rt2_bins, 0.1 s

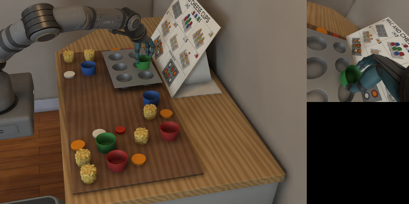R 584 122 94, -1 0 -100, 75 66 -1, 52, tips 13 7 104, 18 71 105, 3 71 105. Base. Camera 286 -1123 788, 22 79 -57, 97 -25 3

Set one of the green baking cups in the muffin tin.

0 128 135 126 127 127 130 137 128 128 128 128 128 128 128 128 128 128 128 128
